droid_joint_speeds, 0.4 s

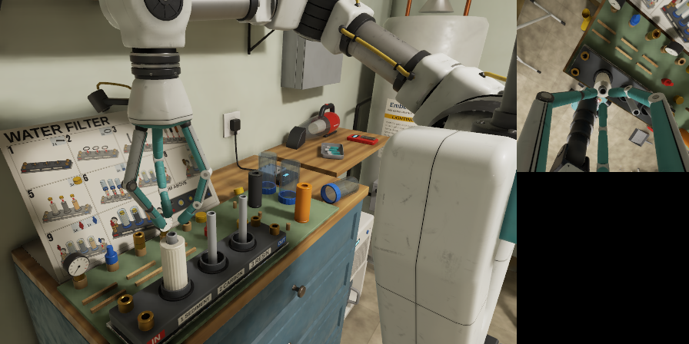R joints 121 5 -96 95 -62 85 -15, 361 150 182, 0 0 -100, 21 -98 0, 21, tips 0 -17 199, 15 9 199, -15 9 200. Torso joints 322. Base. Camera -37 363 433, 66 -65 -38, -70 -71 2

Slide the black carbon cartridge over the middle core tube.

[-0.03, 0.00, -0.02, 0.02, -0.03, -0.03, 0.02, 0.88, 0.000, 0.000, 0.000, 0.000, 0.000, 0.000, 0.000, 0.000, 0.000, 0.000, 0.000, 0.000, 0.000]
